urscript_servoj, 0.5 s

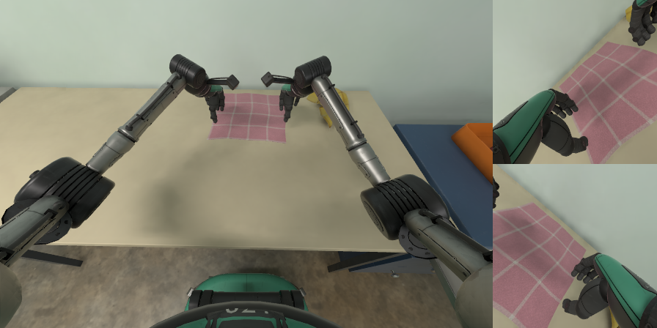R joints 54 13 -29 76 17 -77 22, 671 -134 839, -1 0 -100, 100 3 -1, 46, tips 15 17 125, 21 77 126, 4 77 125, -13 78 122, -28 79 109. L joints 61 20 -44 75 32 -72 24, 666 101 841, -2 0 -100, -98 19 1, 51, tips 15 -14 125, 21 -79 125, 4 -80 125, -13 -81 122, -28 -81 109. Torso joints 215. Base. Head 0 45. Camera 148 0 1254, 58 0 -81, 0 -100 0
servoj([0.9416, 0.2289, -0.5021, 1.3184, 0.2987, -1.3420, 0.3890]) # right
rq_move(134) # right
set_thumb([0.015, 0.017, 0.125]) # right
set_index([0.021, 0.077, 0.126]) # right
set_middle([0.004, 0.077, 0.125]) # right
set_ring([-0.013, 0.078, 0.122]) # right
set_little([-0.028, 0.079, 0.109]) # right
servoj([1.0637, 0.3437, -0.7667, 1.3117, 0.5558, -1.2488, 0.4199]) # left
rq_move(120) # left
set_thumb([0.015, -0.014, 0.125]) # left
set_index([0.021, -0.079, 0.125]) # left
set_middle([0.004, -0.080, 0.125]) # left
set_ring([-0.013, -0.081, 0.122]) # left
set_little([-0.028, -0.081, 0.109]) # left
set_torso([0.215])
set_base([0.000, 0.000, 0.0000])
set_head([0.0013, 0.7862])

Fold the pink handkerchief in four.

servoj([1.0972, 0.1525, -0.5834, 0.9557, 0.2879, -1.1595, 0.4513]) # right
set_little([-0.028, 0.080, 0.109]) # right
servoj([1.2335, 0.1251, -0.7825, 0.7807, 0.4941, -1.0465, 0.3904]) # left
rq_move(138) # left
set_thumb([0.015, -0.016, 0.124]) # left
set_index([0.021, -0.077, 0.125]) # left
set_middle([0.004, -0.077, 0.125]) # left
set_ring([-0.013, -0.077, 0.122]) # left
set_little([-0.028, -0.080, 0.109]) # left
